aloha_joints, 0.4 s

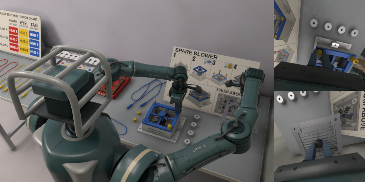R joints 101 35 -102 50 -79 91 -89, 608 -335 144, 1 1 -100, 97 22 1, 22. L joints 99 -7 -108 52 -71 80 -21, 536 -63 83, 1 0 -100, -98 -21 -1, 17. Torso joints 366. Base. Camera -224 -486 968, 56 50 -66, 62 -78 -7
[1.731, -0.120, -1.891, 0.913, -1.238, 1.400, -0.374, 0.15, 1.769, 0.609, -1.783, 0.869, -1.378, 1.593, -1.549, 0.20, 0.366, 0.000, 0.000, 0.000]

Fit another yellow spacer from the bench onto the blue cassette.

[1.729, -0.120, -1.892, 0.912, -1.240, 1.398, -0.375, 0.31, 1.770, 0.609, -1.783, 0.869, -1.377, 1.594, -1.549, 0.12, 0.367, 0.000, 0.000, 0.000]
